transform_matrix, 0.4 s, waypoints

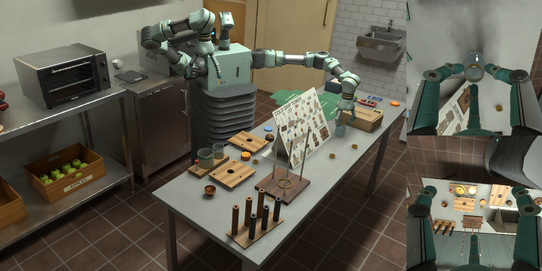R 365 -267 445, 0 0 -100, 0 100 0, 142, tips 0 -82 147, 71 41 147, -71 41 147. L 509 503 83, 0 0 -100, 72 69 0, 48, tips 0 32 147, 28 -16 147, -27 -16 147. Base. Camera 1760 -871 1001, -79 34 -51, 40 92 -1
right matrix: -1.000 0.000 -0.001 0.365 0.000 1.000 0.002 -0.267 0.001 0.002 -1.000 0.445; gripper: 0.142; thumb: 0.000 -0.082 0.147; index: 0.071 0.041 0.147; middle: -0.071 0.041 0.147
left matrix: -0.695 0.719 0.001 0.509 0.719 0.695 0.001 0.503 0.000 0.001 -1.000 0.083; gripper: 0.048; thumb: 0.000 0.032 0.147; index: 0.028 -0.016 0.147; middle: -0.027 -0.016 0.147
base: 0.000 0.000 0.000

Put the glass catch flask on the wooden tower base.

right matrix: -1.000 -0.001 0.001 0.365 -0.001 1.000 0.003 -0.267 -0.001 0.003 -1.000 0.445
left matrix: -0.693 0.721 0.002 0.509 0.721 0.693 -0.001 0.504 -0.002 0.001 -1.000 0.079; gripper: 0.030; thumb: 0.000 0.022 0.147; index: 0.020 -0.011 0.147; middle: -0.019 -0.011 0.147
